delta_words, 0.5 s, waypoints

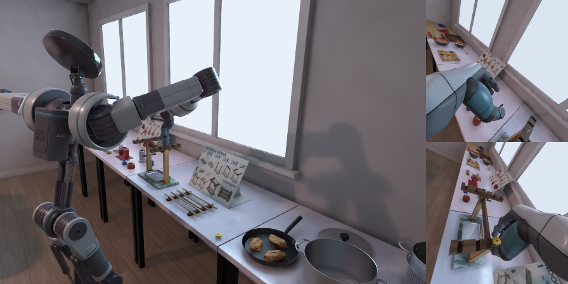R -300 469 1719, 0 100 1, -17 -1 99, 18, tips 22 37 153, 34 76 155, 9 76 154. L -669 347 1932, 79 58 19, 23 0 -97, 47, tips 21 -24 153, 30 -91 155, 6 -91 154. Base. Camera 1577, 1 26 97, 100 -3 0

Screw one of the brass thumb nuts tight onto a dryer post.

R left 1 near 1 cw 24 close 16t501514497i499492498m500493498 L right 0 close 1t500500500m500500500 B500500500
